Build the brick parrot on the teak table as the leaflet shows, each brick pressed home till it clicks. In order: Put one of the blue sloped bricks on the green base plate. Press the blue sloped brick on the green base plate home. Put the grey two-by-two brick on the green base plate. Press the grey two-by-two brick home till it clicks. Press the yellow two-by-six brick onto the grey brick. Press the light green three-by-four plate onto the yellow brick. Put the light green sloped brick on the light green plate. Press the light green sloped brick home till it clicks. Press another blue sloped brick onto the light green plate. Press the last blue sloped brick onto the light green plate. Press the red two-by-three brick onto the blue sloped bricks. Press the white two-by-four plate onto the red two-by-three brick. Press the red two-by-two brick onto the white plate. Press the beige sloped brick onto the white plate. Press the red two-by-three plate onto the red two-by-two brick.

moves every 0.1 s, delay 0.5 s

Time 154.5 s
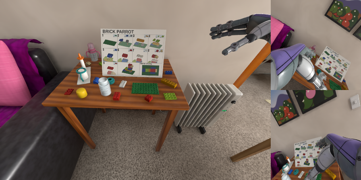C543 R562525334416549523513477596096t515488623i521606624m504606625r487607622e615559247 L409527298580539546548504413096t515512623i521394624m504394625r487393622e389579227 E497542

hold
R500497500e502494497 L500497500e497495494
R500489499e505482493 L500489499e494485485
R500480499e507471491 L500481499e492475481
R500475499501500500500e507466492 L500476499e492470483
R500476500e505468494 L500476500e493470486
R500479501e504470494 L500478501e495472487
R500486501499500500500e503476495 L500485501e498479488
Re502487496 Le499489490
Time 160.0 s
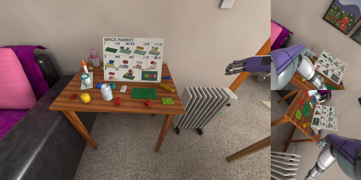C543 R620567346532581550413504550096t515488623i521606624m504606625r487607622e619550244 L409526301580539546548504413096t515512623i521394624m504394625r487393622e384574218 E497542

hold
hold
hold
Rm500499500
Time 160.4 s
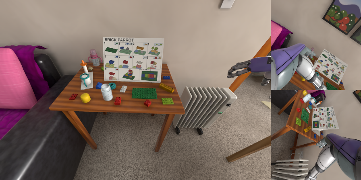C543 R620568341523590537415500553096t515488623i521606624m504606625r487607622e619548246 L409526301580539546548504413096t515512623i521394624m504394625r487393622e384574218 E497542

Ri498500500m500485500r500492501
Ri496500500m500453485r500462496
Ri495500500m501445465r502437471
Rm502457453r502446450
Ri498500500m502482464r503472453
Rr501495472
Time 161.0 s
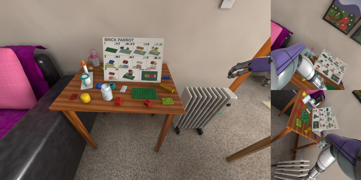C543 R620568341522591536415499553096t515488623i521606624m504606625r487607622e619548246 L409526301580539546548504413096t515512623i521394624m504394625r487393622e384574218 E497542

Rm501499494r500500491
Rr500501496
B502499501
B509498505
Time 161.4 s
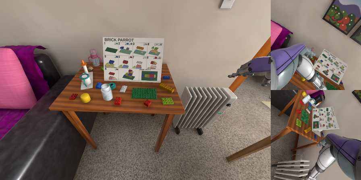C543 R620568341522591536415499553072t515488623i516604624m505546585r489541584e619548246 L409526301580539546548504413096t515512623i521394624m504394625r487393622e384574218 E497542

L500500501 B520496511
B531493517
B541491522
B550490527
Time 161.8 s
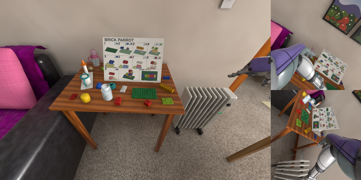C543 R620568341522591536415499553072t515488623i516606624m507544574r490540567e619548246 L409526301580539546548504413096t515512623i521394624m504394625r487393622e384574218 E497542

R500500501 B557489531
B561487534
B565487536
B566487537
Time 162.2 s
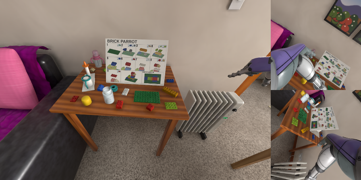C543 R620568341522591536415499553072t515488623i516606624m507544574r490541567e619548246 L409526301580539546548504413096t515512623i521394624m504394625r487393622e384574219 E497542

B566487537
B563487535
B559488533
B554489530
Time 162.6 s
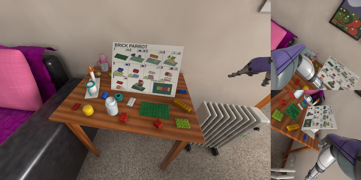C543 R620568341522591536415500553072t515488623i516606624m507544574r490541567e619548241 L409526301580539546548504413096t515512623i521394624m504394625r487393622e384574216 E497542

B549490527
B540492522
B530493517
B521495512
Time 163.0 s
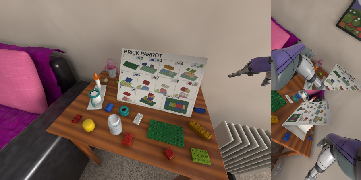C543 R620568341522591536415500553072t515488623i516606624m507544574r490541567e619548241 L409526301580539546548504413096t515512623i521394624m504394625r487393622e384574216 E497542

B510498506
hold
hold
hold
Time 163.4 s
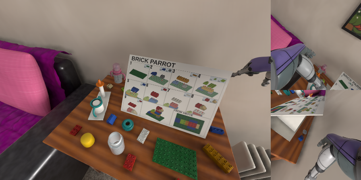C543 R620568340522591536415500553072t515488623i516606624m507544574r490541567e619548243 L409526301580539546548504413096t515512623i521394624m504394625r487393622e384574217 E497542

hold
hold
hold
hold
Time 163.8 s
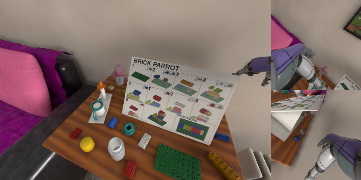C543 R620568341522591536415500553072t515488623i516606624m507544574r490541567e619548246 L409526301580539546548504412096t515512623i521394624m504394625r487393622e384574218 E497542

hold
hold
E488508
E461525
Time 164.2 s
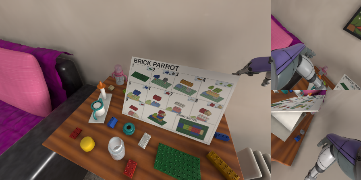C543 R620568341522591536415499553072t515488623i516606624m507544574r490541567e619548246 L409526301580539546548504413096t515512623i521394624m504394625r487393622e384574218 E497542

E427547
E400564
E388572
E396567
E423550
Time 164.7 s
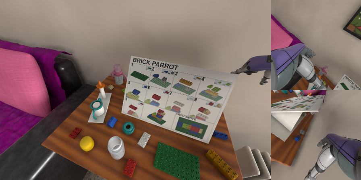C544 R617567344521591536414499551072t515488623i516606624m507544574r490541567e619548249 L407526299579539548550504414096t515512623i521394624m504394625r487393622e385573216 E495543

hold
hold
hold
hold
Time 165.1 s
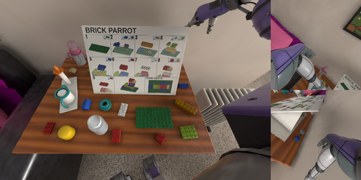C559 R562562385505591542401499513072t515488623i516606624m507544574r490541567e601543299 L386521261554539575580504441096t515512623i521394624m504394625r487393622e399568176 E472558

hold
hold
hold
R500498500 L500498500
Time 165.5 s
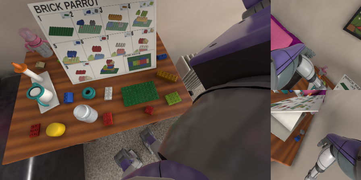C566 R529560397496591542400499493072t515488623i516606624m507544574r490541567e585540321 L383519240537539584591504458096t515512623i521394624m504394625r487393622e412566159 E460566

R500491500e498496500 L500491500e501491497
R500482500e496490500 L501483499e502482496
R500474500501500501500e495484501 L501476499501500501500e501475495
R500472500e495483502 L500472500e498472495
R500474500e495482501 L500473500e498473496
R500479500e496482500 L500479499e501478498
R500480500e497481499 L500481499e502479498
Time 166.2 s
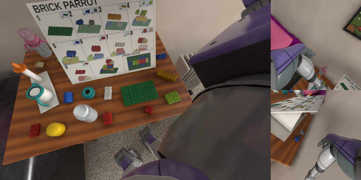C566 R529559397496591542400500493072t515488623i516606624m507544574r490541567e584541321 L382518240537539584591504458096t515512623i521394624m504394625r487393622e412565159 E460566

R500480500e497481499 L500481500e502479498
R500481500e496482499 L500481500e502478498
R500485500e496484498 L500484501e504480498
R500490500499500499500e496484497 L499489501499500500500e507482498
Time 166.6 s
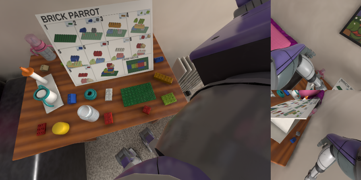C566 R527557399495590543400499493072t515488623i516606624m507544574r490541567e580543324 L381516242537539585591505458096t515512623i521394624m504394625r487393622e410563159 E460566

R500499500e496492498 L499497501499500499500e505490498
L499503501
hold
hold
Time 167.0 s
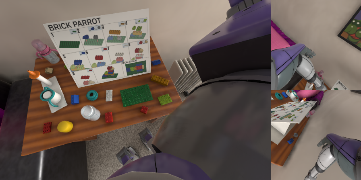C566 R525558402496590543400499492072t515488623i516606624m507544574r490541567e577544326 L379517244537539585591505458096t515512623i521394624m504394625r487393622e409563160 E460566

hold
R498508499504505503500t500503501i500498501
R496517497508510507500t500508501i500492501
R496521496508511511500t500511501i500489501
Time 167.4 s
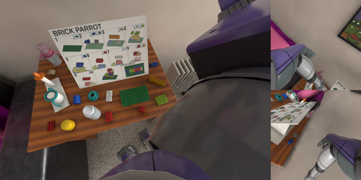C566 R523563404496591542400500492072t515488623i516606624m507544574r490541567e574547327 L377522247537539584591503458096t515512623i521394624m504394625r487393622e409566162 E460566

R497521496506510514500t500512501i500488501
R498521498500509516500t500512500i500487500
R498521499494509515500t500512500i500487500
R497521499491509514500t500511500i500488500
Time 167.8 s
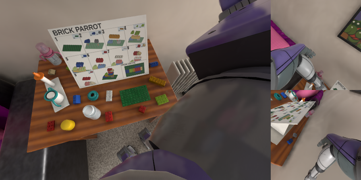C566 R523563404496590544400498495071t515488623i516605624m507544574r490541567e576548326 L377521247537539584591504458096t515512623i521394624m504394625r487393622e409565161 E460566

R497521499490509514500t500511500i500495500
R497520499489509513500t500503500i500495500
R496521499488510513500t500502500
R496521499488510513500t500502500
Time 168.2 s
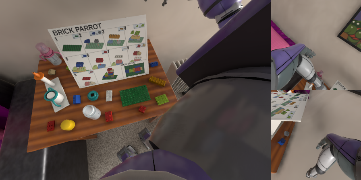C566 R521572403487585551403479510050t515502625i516590626m507544574r490541567e581560316 L377521247537539584591504458096t515512623i521394624m504394625r487393622e409565162 E460566

R497521499488509512500t500503500
R497521499488509511500t500503500i500496500r500500499
R497521499487510511500t501512498i501487498m500500497r500500497
R497521499487509511500t500504500i500497500m499500500r500500499
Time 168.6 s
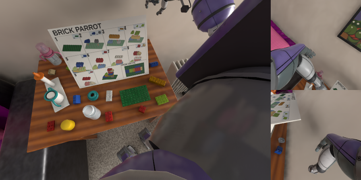C566 R520581402475588541411462527032t515515625i516579625m507544574r490541567e578568312 L377521247537539584591504458096t515512623i521394624m504394625r487393622e409565162 E460566

R497521499487509510500t499499500i499504500m500500501r500500501
R496521499486509510500t499494501
R496521499486509509500
R496522499486509509500
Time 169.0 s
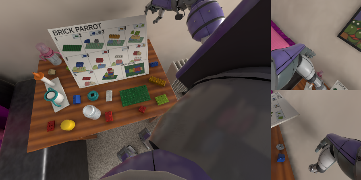C566 R518591401464589529424454546029t515516625i516576625m507544574r490541566e574574309 L377521247537539584591504458096t515512623i521394624m504394625r487393622e409565161 E460566

R497521500485509508500
R497521499485509508500
R497521499485509508500
R497523499484509508500
